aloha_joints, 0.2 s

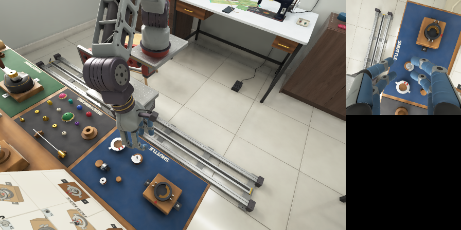R joints 62 41 83 20 56 0, 667 -540 915, 27 10 -96, 29 -96 -2, 36, tips 18 -28 147, 18 24 147, -18 24 147, -18 -24 147. Torso joints 359. Camera 886 -767 1426, -30 56 -77, 82 56 9
[1.084, 0.713, 1.454, 0.354, 0.970, -0.007, 0.28, 0.018, -0.028, 0.147, 0.018, 0.024, 0.147, -0.018, 0.024, 0.147, -0.018, -0.024, 0.147, 0.359]

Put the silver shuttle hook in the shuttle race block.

[1.130, 0.788, 1.420, 0.428, 0.954, -0.169, 0.08, 0.018, -0.014, 0.142, 0.018, 0.001, 0.138, -0.018, 0.001, 0.138, -0.018, -0.001, 0.138, 0.359]
